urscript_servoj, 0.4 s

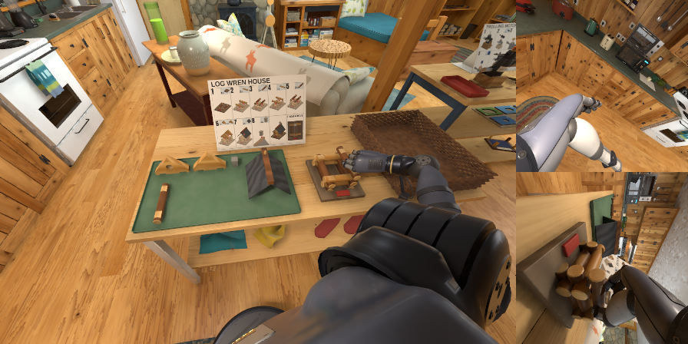R joints -33 35 59 89 106 -68 -134, 346 -649 84, 74 -33 -58, 47 88 8, 11, tips 15 28 124, 15 64 125, 7 45 62, -10 42 56, -22 41 51. L joints -37 100 77 129 63 -104 160, 485 384 507, 89 -7 -45, 6 -96 28, 96, tips 15 12 123, 21 -106 124, 4 -106 125, -13 -107 122, -28 -104 102. Torso joints 710. Base. Head -36 48. Camera 134 -76 622, 53 -37 -76, -58 -81 -1
servoj([-0.5686, 0.6161, 1.0266, 1.5611, 1.8498, -1.1814, -2.3441]) # right
rq_move(225) # right
set_thumb([0.015, 0.028, 0.124]) # right
set_index([0.015, 0.064, 0.125]) # right
set_middle([0.007, 0.045, 0.062]) # right
set_ring([-0.010, 0.042, 0.056]) # right
set_little([-0.022, 0.041, 0.051]) # right
servoj([-0.6468, 1.7515, 1.3453, 2.2584, 1.0938, -1.8182, 2.7847]) # left
rq_move(0) # left
set_thumb([0.015, 0.012, 0.123]) # left
set_index([0.021, -0.106, 0.124]) # left
set_middle([0.004, -0.106, 0.125]) # left
set_ring([-0.013, -0.107, 0.122]) # left
set_little([-0.028, -0.104, 0.102]) # left
set_torso([0.710])
set_base([0.000, 0.000, 0.0000])
set_head([-0.6228, 0.8389])

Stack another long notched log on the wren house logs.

servoj([-0.5602, 0.6075, 1.0150, 1.5466, 1.8471, -1.1797, -2.3640]) # right
rq_move(255) # right
set_thumb([0.016, 0.044, 0.120]) # right
set_index([0.017, 0.050, 0.121]) # right
set_middle([0.007, 0.045, 0.063]) # right
set_ring([-0.010, 0.043, 0.056]) # right
set_little([-0.021, 0.041, 0.052]) # right
set_base([0.000, 0.000, -0.0004])
